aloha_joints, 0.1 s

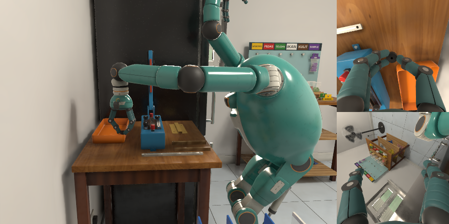R joints 160 -4 41 79 2 115 26, 120 -243 624, -49 -50 -71, 70 26 -66, 126, tips 0 -75 146, 12 74 147, -12 74 147. L joints 105 58 -69 65 -89 93 27, 635 264 83, -1 0 -100, 100 -7 -1, 14, tips 0 16 145, 12 -15 147, -12 -15 146. Torso joints 394. Base. Camera 386 1253 381, 6 -97 -21, -100 -7 1
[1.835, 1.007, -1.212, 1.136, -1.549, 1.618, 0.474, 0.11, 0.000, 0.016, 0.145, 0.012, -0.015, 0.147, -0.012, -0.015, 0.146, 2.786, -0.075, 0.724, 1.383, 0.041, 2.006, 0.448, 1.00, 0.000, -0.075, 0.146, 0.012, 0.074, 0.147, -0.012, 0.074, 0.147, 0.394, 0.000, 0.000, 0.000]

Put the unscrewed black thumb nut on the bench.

[1.763, 0.992, -1.225, 1.151, -1.583, 1.535, 0.117, 0.00, 0.000, 0.002, 0.139, 0.012, -0.005, 0.143, -0.012, -0.004, 0.143, 2.787, -0.074, 0.724, 1.384, 0.041, 2.005, 0.448, 1.00, 0.000, -0.075, 0.146, 0.012, 0.074, 0.147, -0.012, 0.074, 0.147, 0.394, 0.000, 0.000, 0.000]
